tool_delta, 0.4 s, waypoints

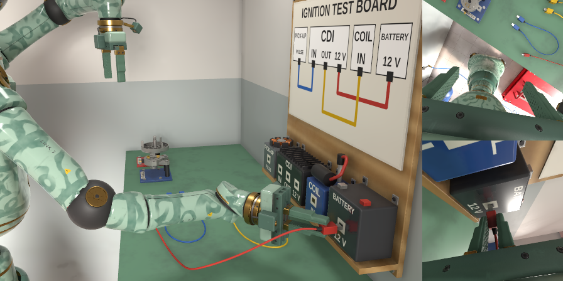R 208 357 676, 83 0 -56, 0 -100 0, 15. L -276 115 1119, 0 100 0, 51 0 -86, 110. Base. Camera 1291, 0 26 96, 100 1 0

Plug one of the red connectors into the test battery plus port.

R508500508500500500485 L500500500
